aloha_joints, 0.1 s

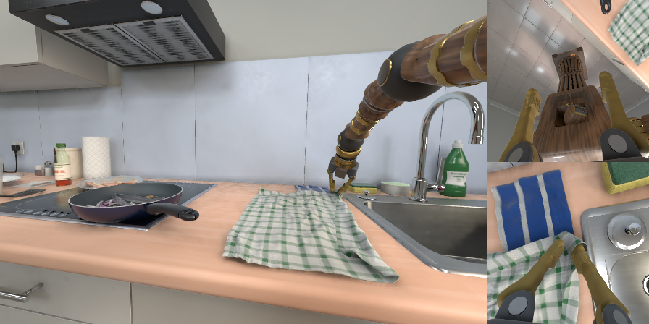R joints 119 52 -18 43 -5 -33 25, 458 -805 937, 31 -40 -86, -94 -27 -21, 15. L joints 154 -2 61 77 -23 -88 59, 361 -48 1242, 0 1 -100, 0 -100 -1, 100. Torso joints 389. Camera 157 -61 1097, 74 -66 -9, -67 -75 1
[2.688, -0.035, 1.064, 1.345, -0.396, -1.535, 1.035, 1.00, 2.074, 0.907, -0.319, 0.748, -0.081, -0.583, 0.432, 0.15, 0.389]

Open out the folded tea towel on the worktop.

[2.688, -0.034, 1.064, 1.345, -0.396, -1.534, 1.035, 1.00, 2.094, 0.902, -0.332, 0.763, -0.085, -0.582, 0.435, 0.26, 0.389]
